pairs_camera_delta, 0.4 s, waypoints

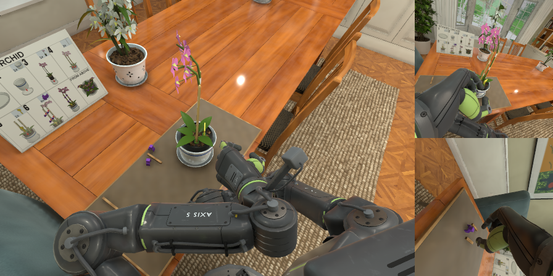R -153 266 693, -54 13 83, -62 60 -50, 13, tips 15 27 124, 15 66 125, 7 43 74, -10 40 66, -21 39 59. L 90 32 548, 39 -19 90, 85 45 -27, 10, tips 18 -30 106, 18 -65 108, 6 -43 74, -10 -40 66, -22 -38 59. Base. Camera 1573, 7 -60 -80

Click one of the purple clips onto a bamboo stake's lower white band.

R: position x=-3 y=+10 z=-3 rotation rx=-2.3 ry=+2.8 rz=-0.3 grip=+1 thumb thumb_x=+0 thumb_y=+0 thumb_z=+0 index index_x=+0 index_y=+0 index_z=+0 middle middle_x=+0 middle_y=+0 middle_z=+0 ring ring_x=+0 ring_y=+0 ring_z=+0 little little_x=+0 little_y=+0 little_z=+0 | L: position x=+1 y=+0 z=+0 rotation rx=-0.1 ry=+0.0 rz=+0.1 grip=-1 thumb thumb_x=+0 thumb_y=+1 thumb_z=+0 index index_x=+0 index_y=+0 index_z=+0 middle middle_x=+0 middle_y=+0 middle_z=+0 ring ring_x=+0 ring_y=+0 ring_z=+0 little little_x=+0 little_y=+0 little_z=+0 | base forward=+0 left=+0 turn_left=+0.0
